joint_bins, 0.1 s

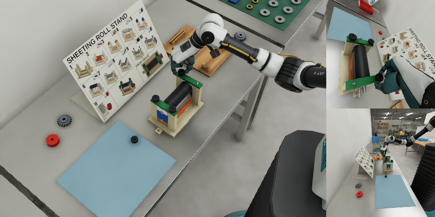R joints 22 35 85 53 -76 -34, 519 -402 149, 0 -1 -100, 85 52 -1, 12, tips 15 28 125, 15 67 126, 6 43 74, -10 40 66, -21 39 60. Torso joints 451. Base. Camera 300 501 1233, 18 -54 -82, -95 -31 0

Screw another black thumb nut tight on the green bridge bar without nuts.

144 124 105 133 109 89 0 129 133 126 129 125 127 128 128 128 128 128 128 128 128 127 128 128 128 128
